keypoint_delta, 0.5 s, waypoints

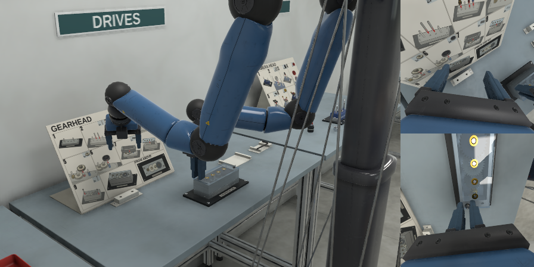R -12 596 1278, 0 100 0, 83 0 -56, 16. L -252 483 1276, -6 87 50, 99 0 13, 80. Base. Camera 677, 0 33 94, 100 1 0

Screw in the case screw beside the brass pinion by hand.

R500500500497499465502500536 L500500500 B500500500
